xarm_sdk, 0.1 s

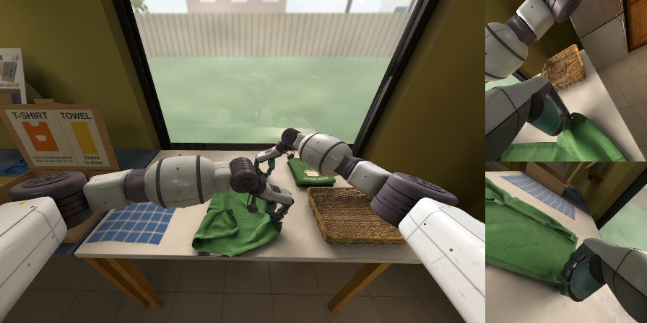R 917 -113 22, 1 1 -100, 27 96 1, 12, tips 22 41 153, 29 76 154, 6 70 154. L 614 -132 60, 1 -7 -100, -23 97 -7, 0, tips 17 -47 153, 26 -61 154, 5 -62 154. Base. Head 0 35. Camera 233 0 581, 82 0 -57, 0 -100 0
right.set_servo_cartesian([916.8, -113.0, 21.7, 179.3, 0.2, 164.6])
right.set_gripper_position(83)
right.move_thumb(21.8, 41.1, 153.1)
right.move_index(29.4, 76.2, 154.2)
right.move_middle(6.1, 70.0, 154.4)
left.set_servo_cartesian([614.0, -131.8, 59.7, -176.1, -0.2, -166.5])
left.set_gripper_position(0)
left.move_thumb(17.1, -47.1, 153.3)
left.move_index(25.9, -61.4, 154.2)
left.move_middle(5.4, -61.8, 154.2)
base.move(0.0, 0.0, 0.0)
head.move(0.0, 34.9)

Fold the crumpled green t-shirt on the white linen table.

right.set_servo_cartesian([916.8, -112.9, 21.6, 179.3, 0.2, 164.6])
right.set_gripper_position(34)
right.move_thumb(21.8, 45.1, 153.1)
right.move_index(29.4, 73.2, 154.1)
right.move_middle(6.1, 65.0, 154.4)
left.move_thumb(24.2, -74.8, 141.9)
left.move_index(28.3, -42.8, 146.2)
left.move_middle(6.5, -53.5, 149.7)
base.move(0.0, -0.1, 0.0)
